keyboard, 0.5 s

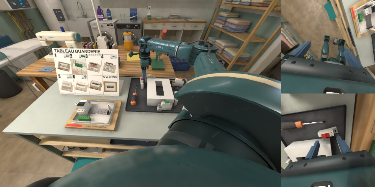R 21 390 595, -2 100 0, -5 0 100, 58. L -335 170 24, 0 100 0, 71 0 71, 110. Base. Head -45 44. Camera 497, 0 70 72, 100 0 0

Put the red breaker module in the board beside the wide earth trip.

R> a4 f11 q1
